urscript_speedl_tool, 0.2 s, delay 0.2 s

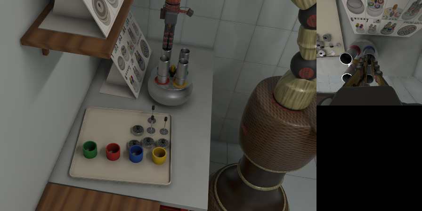R 127 891 1345, 1 100 0, 5 0 100, 10. Camera 1168, 6 69 72, 100 -9 0

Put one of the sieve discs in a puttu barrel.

speedl(in_tool([-0.001, 0.002, 0.002, 0.00, 0.00, 0.00]), a=5)
rq_move(214)
